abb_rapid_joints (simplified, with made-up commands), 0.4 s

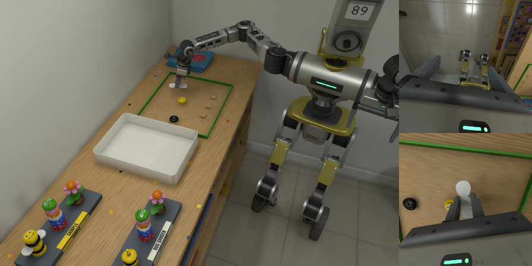R joints 93 135 -102 94 -99 66 21, 87 -693 82, 13 -23 -96, -86 -51 0, 24. L joints 152 40 -120 100 137 -98 51, 358 186 401, 0 0 -100, 0 -100 0, 110. Torso joints 354. Base. Camera 1236 126 1069, -62 -37 -69, -52 86 1
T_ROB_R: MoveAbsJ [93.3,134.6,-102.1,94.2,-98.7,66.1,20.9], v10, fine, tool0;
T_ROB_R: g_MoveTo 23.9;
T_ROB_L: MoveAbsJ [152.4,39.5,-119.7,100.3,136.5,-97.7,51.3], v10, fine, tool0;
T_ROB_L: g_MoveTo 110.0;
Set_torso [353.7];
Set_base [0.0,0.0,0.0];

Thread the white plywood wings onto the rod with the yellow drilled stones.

T_ROB_R: MoveAbsJ [92.5,129.5,-99.3,107.0,-100.6,70.0,26.7], v300, fine, tool0;
T_ROB_R: g_MoveTo 16.0;
T_ROB_L: MoveAbsJ [152.3,39.7,-119.8,100.8,136.4,-97.3,51.4], v10, fine, tool0;
Set_torso [355.9];
